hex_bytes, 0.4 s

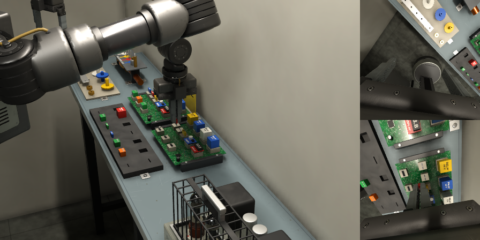R -25 687 1279, -1 100 -1, 93 1 36, 4. L -431 533 1611, 0 100 0, 79 0 -61, 110. Base. Camera 1619, -1 48 88, 100 2 0

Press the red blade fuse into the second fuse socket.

8368718D0800800800FFA800800800800800800000800800800
